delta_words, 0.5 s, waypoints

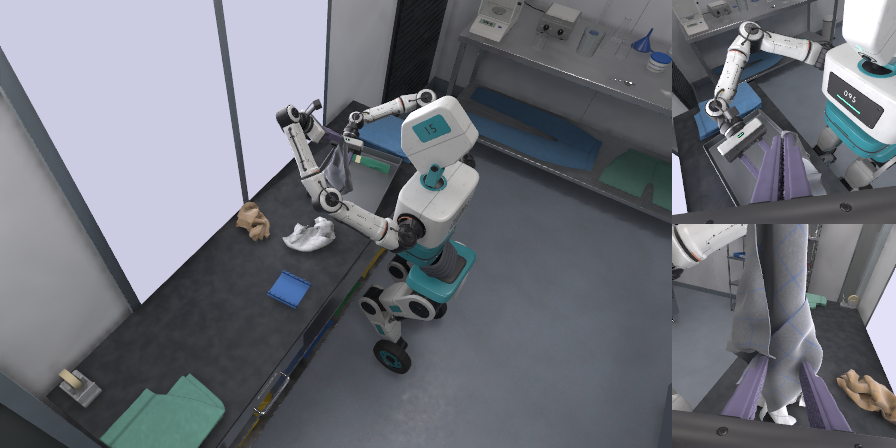R 75 1380 1369, -32 39 -86, -94 0 35, 44. L 69 1144 1321, 66 64 39, 51 -1 -86, 3. Base. Camera 1639, 4 78 62, 100 -6 0

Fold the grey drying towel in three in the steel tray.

R right 0 cw 1 L right 4 cw 2 open 3 B500500500
